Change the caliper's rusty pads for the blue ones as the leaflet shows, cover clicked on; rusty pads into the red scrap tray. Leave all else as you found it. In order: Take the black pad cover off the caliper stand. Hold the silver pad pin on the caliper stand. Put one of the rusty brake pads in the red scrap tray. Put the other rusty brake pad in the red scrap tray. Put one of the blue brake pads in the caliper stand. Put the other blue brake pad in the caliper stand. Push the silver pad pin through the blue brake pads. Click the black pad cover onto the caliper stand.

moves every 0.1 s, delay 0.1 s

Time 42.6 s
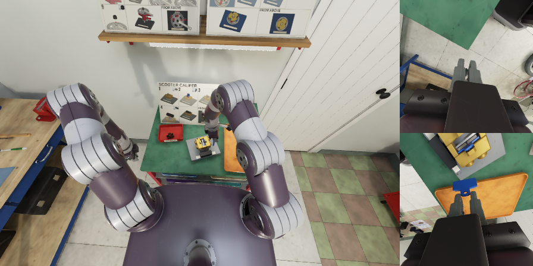C558 R519693360523597501500499600017e521578324 L411697330500600499527499404010e420572315

R463503511499478497500
R471503508499483497500
R480502506500488498500
R490501502
R498499500500498500500
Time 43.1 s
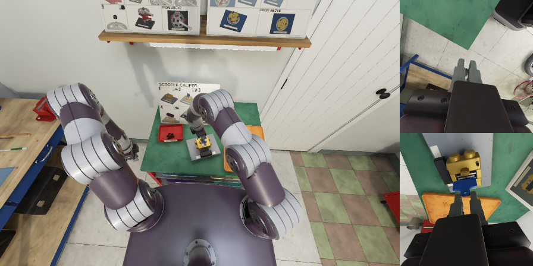C558 R506694364527596507472501596017e512584323 L411697330500600499527499404010e421572315

hold
hold
R503501500503500501500
R505503502504500501500
R505506501503500500500
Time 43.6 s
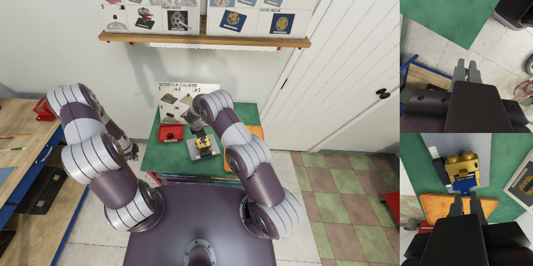C558 R506696365526596510471498596017e512584323 L411697330500600499527499404010e421572315

R503509499
R501510499
R501510499
R500508499
R499505498
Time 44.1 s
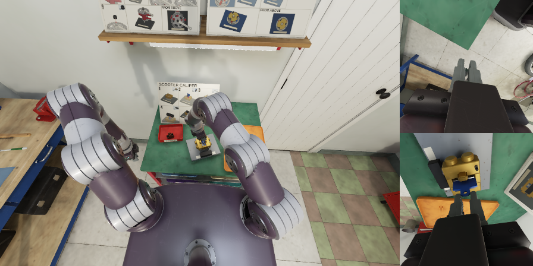C558 R506701365526596510471497596017e511588324 L411697330500600499527499404010e421572315

R499503498
R499503498
R500506499
R501509499
R502512499
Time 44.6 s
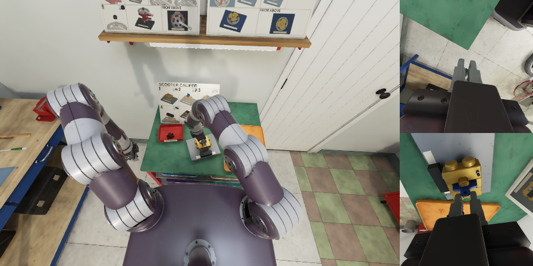C558 R506704365526596510471497596017e511591325 L411697330500600499527499404010e421572316

R502513499
R502508499
hold
hold
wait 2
R501499499500500500515
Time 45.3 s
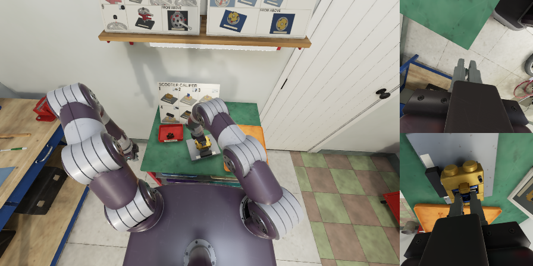C558 R506708365526596510472497596017e510594325 L411697330500600499527499404010e421572315

hold
hold
hold
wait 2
R501491499 L514499503
R503483499 L528500509
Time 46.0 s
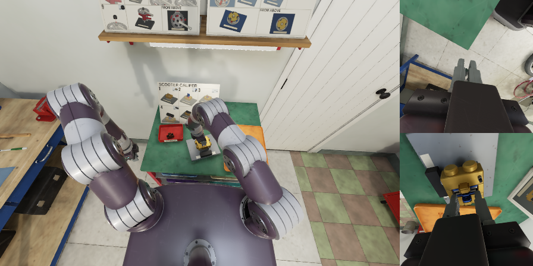C558 R506707365526596510471497596032e511593325 L413698331500600499528499404010e422572316

R513483501500500501500 L539500513
R524489503499500503540 L547501515
R535492505498500504540 L550501517
R541493506498500504540 L551501517
R544495507498500504526 L551500517
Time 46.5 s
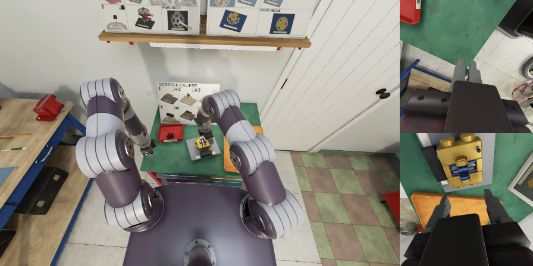C558 R519701367521597508471498596078e521585327 L436699340499600499528499404010e440573324

R547497507498500505500 L551501517
R548498508498500505500 L551501517
R548498508499500505500 L551500517
R547499507499500505500 L551501516
R547498507498500504500 L551501517
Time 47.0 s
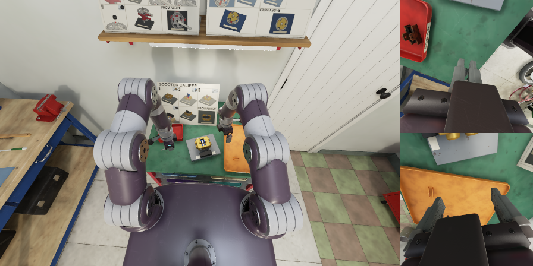C558 R544700372510599505472498596094e542584332 L463700349499600499528499404010e461576327

R548498507498500504500 L551501517
R546498508498500505500 L550501517
R544498507498500505500 L549500517
R540498506499500504500 L549500517
R530498504499500502500 L549501517501500498500
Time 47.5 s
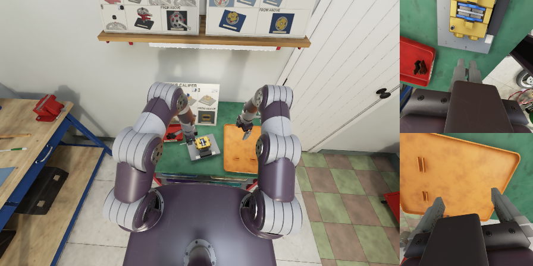C558 R568700376501600501472499596094e561587332 L490701359499600499528499404010e478582327

R520498502499500501500 L549501517
R509499500 L547501516
R502498500 L546501516
L544502514
L542503512
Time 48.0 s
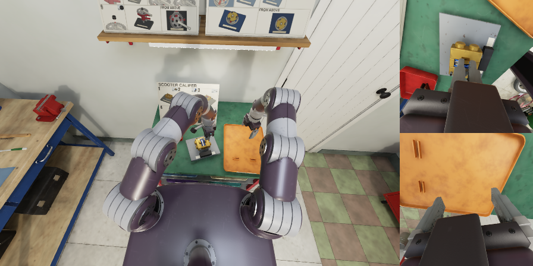C558 R574700377500600500472500596094e564589332 L515702368500600499527499404010e491593327

L535510510
L525516507
L512520503
L501518500500500500500
L498511499
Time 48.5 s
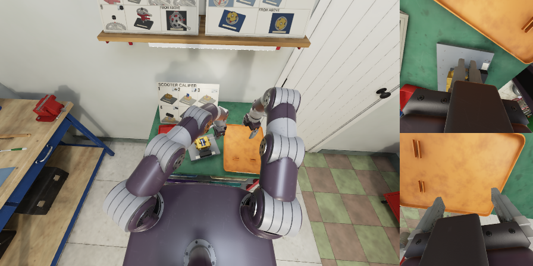C558 R574700377500600500472500596094e564589332 L526711371499600499527499404010e497608327

hold
hold
hold
hold
hold
R498499499 L497499499
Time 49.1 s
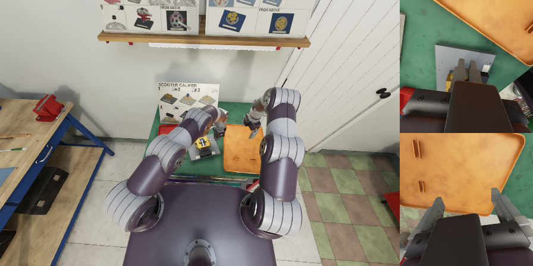C558 R574700377500600500472500596094e564589332 L526711371499600499527499404010e497608327

R497499499 L496499499
hold
hold
hold
L497499499
L495499498
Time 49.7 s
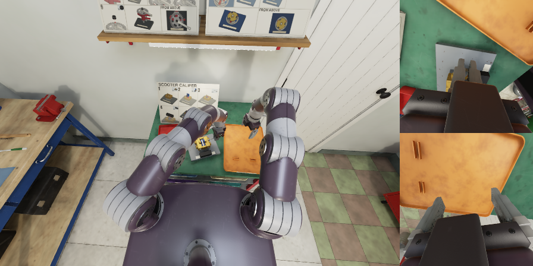C558 R574700377500600500472500596094e564589332 L525712371500600499527499404010e496608327

L494499497
L494498497
L494498497
L493499497
hold
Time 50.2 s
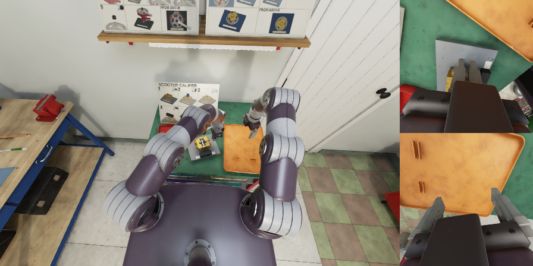C558 R574700377500600500472500596094e564589332 L523712370500600499527499404010e495606328

L498499499
hold
hold
L492499497
L485499495
L481499494
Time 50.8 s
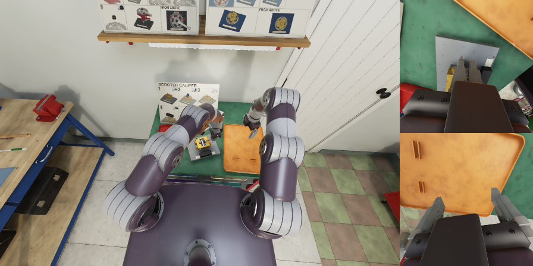C558 R573700377500600500472500596094e564589332 L519712369500600499528499404010e494604328

L482499494
L485499495
L489499496
L494499497
hold
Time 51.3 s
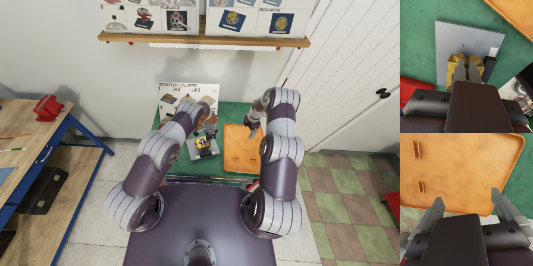C558 R574700377500600500472500596094e564589332 L513712367500600499528499404009e491600329

hold
L498499499500500500519
hold
hold
hold
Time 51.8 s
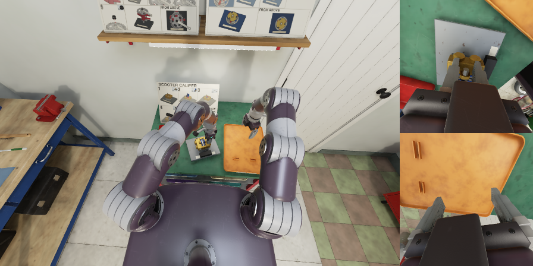C558 R574700377500600500472500596094e564589332 L513712367500600499528499404028e491600329

hold
hold
L499489499
L499480498500499499540
L498481496500493500540
L497488493500486500540
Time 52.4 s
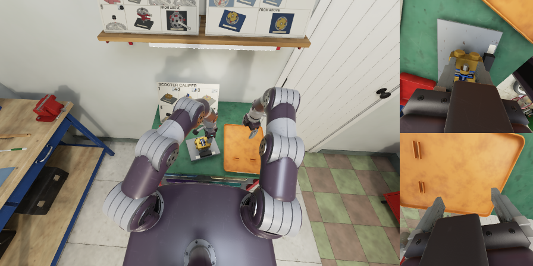C558 R574700377500600500472500596094e564589332 L513706367500600499532499405068e490595328

L497494490500479500526
L497499489500473500500
L497501488500471500500
L496500487500471500500
L496501487499471500500
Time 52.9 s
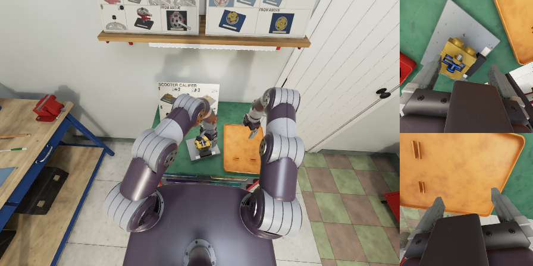C558 R574700377500600500472500596094e564589332 L511705361500600500573500431094e491591326

L496501487500470500500
L496501487500471500500
L497500488500471500500
L496500487499471500500
L496501487500470500500
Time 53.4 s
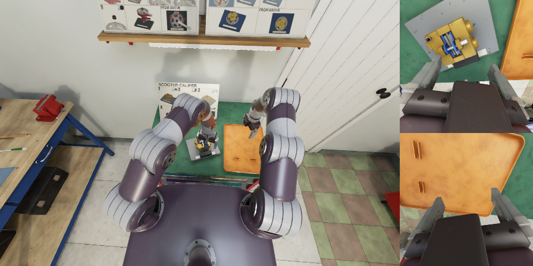C558 R574700377500600500472500596094e564589332 L510706355500600499598500481094e491588324

L496501487500471500500
L496500488500473499500
L497500490500478499500
L498500493500485500500
L498500496500492500500
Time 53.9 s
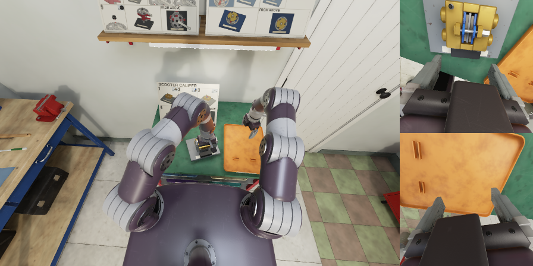C558 R574700377500600500472500596094e564589332 L509706350500600500597500526094e491587322

hold
L499499499
hold
L499500499
L499510499499501500500
L499519499
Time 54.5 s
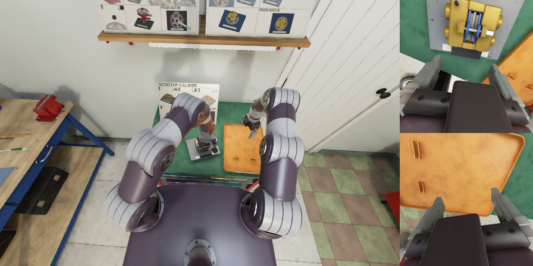C558 R574700377500600500472500596094e564589333 L509708349500600499596500527094e491588323

L499521499
L499518500
L499517499
R499498498 L499515498
L499515499
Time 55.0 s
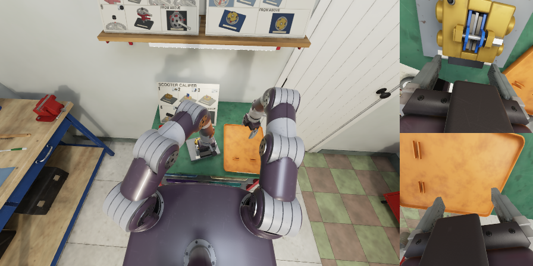C558 R574700377500600500472500596094e564589332 L509720349500600498596500527094e493598325

L499515499
L499515499
L499512499
L499507500
L499502499
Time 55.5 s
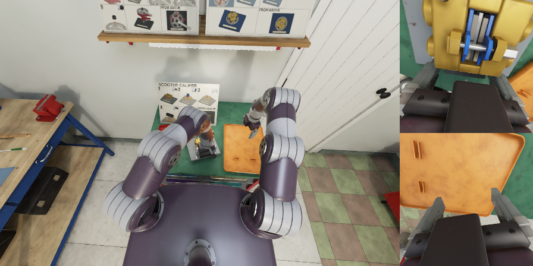C558 R574700377500600500472500596094e564589332 L509726349500600498596500527094e493605326

hold
L499499499500501500460
L499499499500501500460
L499499499500500500460
L499499499501500500490
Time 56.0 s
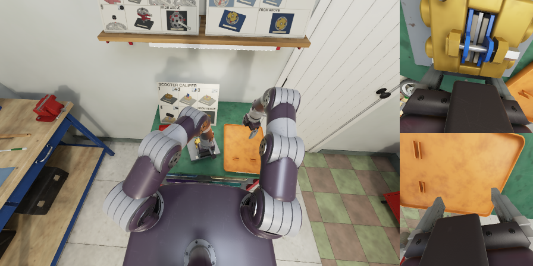C558 R574700377500600500472500596094e564589332 L509726349500600498596500526077e493605326

L500499499501500500490
L500499499500500500490
hold
hold
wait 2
L499486499
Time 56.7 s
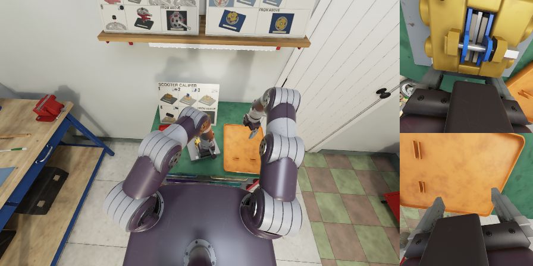C558 R574700377500600500472500596094e564589332 L509726349500600499596500526077e493605326

L499472499
L498464499
L498463499
L497462503
L496466510
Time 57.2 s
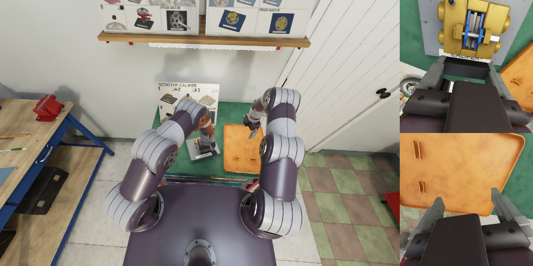C558 R574700377500600500472500596094e564589332 L509711350500600499596500526077e491589323

L492479522
L488494532
L489501530500499500500
L492502522
L496501510
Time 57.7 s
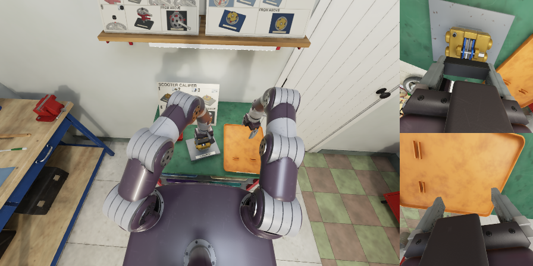C558 R574700377500600500472500596094e564589332 L505704363500600498596500527077e486590328

L498499502
hold
L499499499
hold
L499502499501500500500
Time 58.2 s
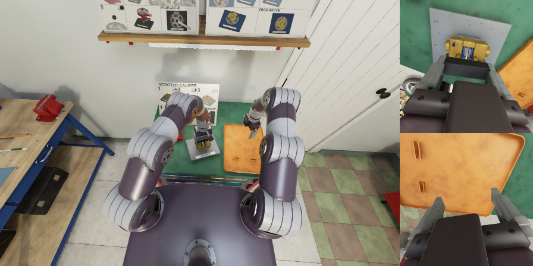C558 R574700377500600500472500596094e564589332 L504704365500600499596500527077e486590328

L499505497
L500508497
L500510498
L499511499
L498513499
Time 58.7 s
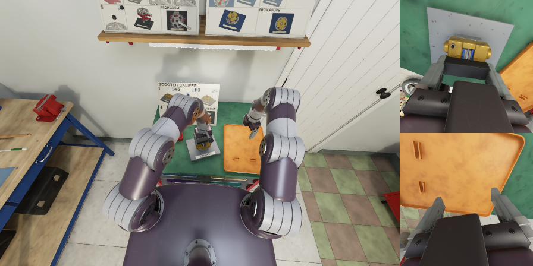C558 R574700377500600500472500596094e564589332 L504708364500600500596500527077e486594329

L499515499
L499513499
L499512498
L499512498501500500500
hold
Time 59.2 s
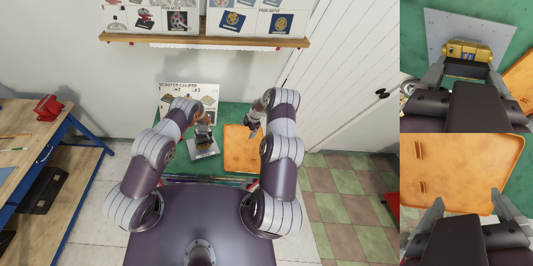C557 R574699378500600500472500596094e565589334 L505712366500600500596500527077e487597331

hold
L499504498
L499498498
L499497498
hold
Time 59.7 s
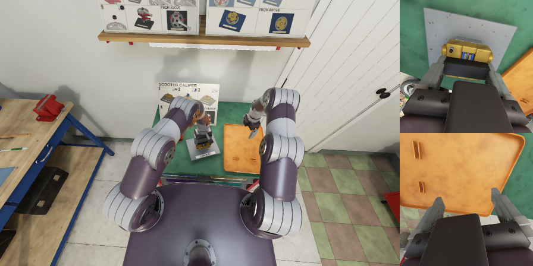C558 R574700377500600500472500596094e564589332 L504711364500600500596500527077e486596329

hold
hold
L499497498500500500517
hold
hold
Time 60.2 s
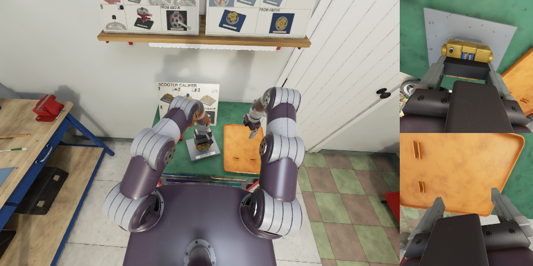C558 R574700377500600500472500596094e564588332 L504711364500600500596500527093e486595329

hold
L499497499
L499487500
L498475498
L495467493
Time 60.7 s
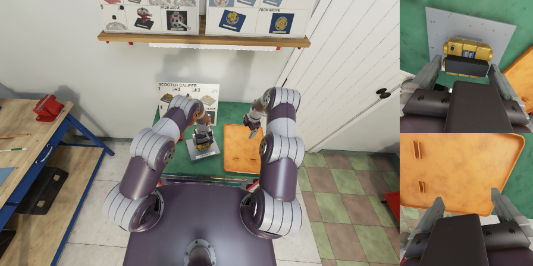C558 R574700377500600500472500596094e564589332 L504705364500600500596500527094e486590328

L490466486
L482471478
Re500502500 L476476470e488466489
L473479467
L473480466
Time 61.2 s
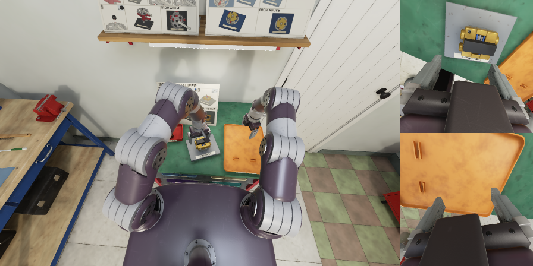C558 R574700377500600500472500596094e564589332 L496692354501600501596499527094e480572321

L473480466
L473479466
L473480466
R499499499 L476482468
L481486475
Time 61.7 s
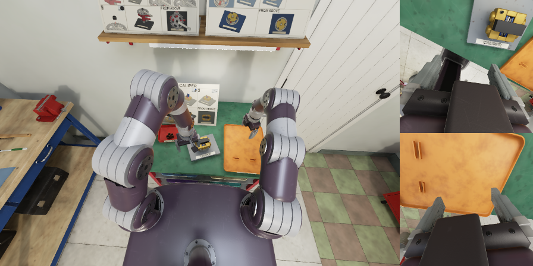C558 R574700377500600500472500596094e564589332 L482681337501600501596499527094e472558311

L486490482
L492495491
hold
hold
L500499499
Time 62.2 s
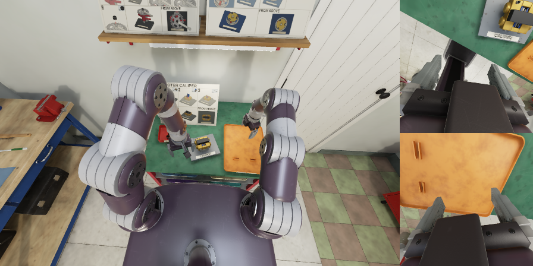C558 R574700377500600500472500596094e564589332 L477678331500600500596500527094e469555308

hold
L499499498
hold
hold
hold
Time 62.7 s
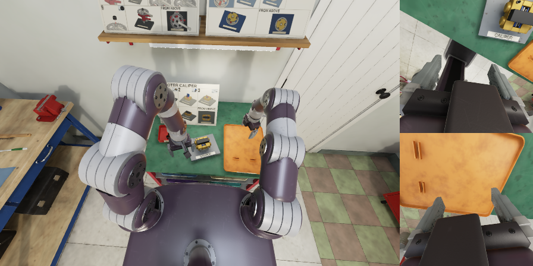C558 R574700377500600500472500596094e564589332 L477678331500600500596500527094e469555308

hold
hold
hold
hold
hold
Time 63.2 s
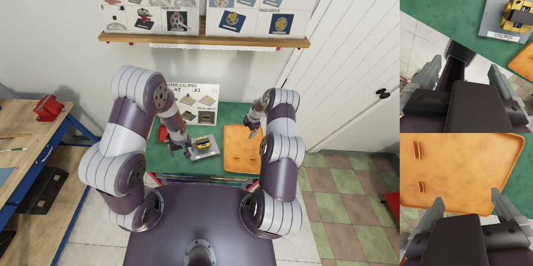C558 R574700377500600500472500596094e564589332 L477678331500600500596500527094e469555308

hold
hold
hold
hold
hold
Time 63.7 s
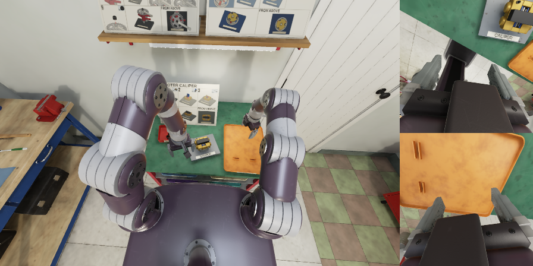C558 R574700377500600500472500596094e564589332 L477678331500600500596500527094e469555308

done
